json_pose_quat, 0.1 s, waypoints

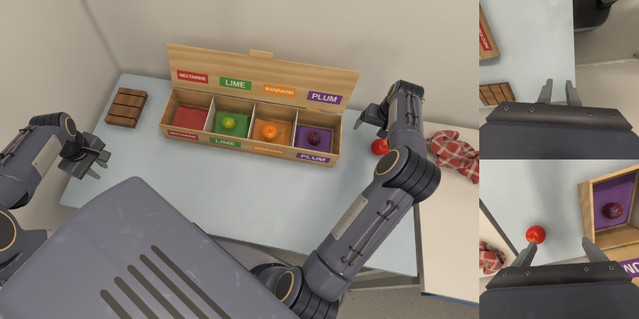R 629 -399 155, 11 0 -99, 18 98 2, 92. L 281 401 242, 0 -1 -100, -98 20 0, 26. Base. Camera 37 -58 1003, 42 8 -90, 19 -98 0
{"right": {"position": [0.629, -0.399, 0.155], "rotation": [0.053, 0.089, 0.995, 0.005], "gripper": 0.092}, "left": {"position": [0.281, 0.401, 0.242], "rotation": [0.002, 0.631, -0.776, 0.003], "gripper": 0.026}, "base": [0.000, 0.000, 0.000]}

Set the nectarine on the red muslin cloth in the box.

{"right": {"position": [0.635, -0.448, 0.142], "rotation": [0.052, 0.040, 0.998, 0.001]}, "left": {"rotation": [0.002, 0.632, -0.775, 0.003]}}
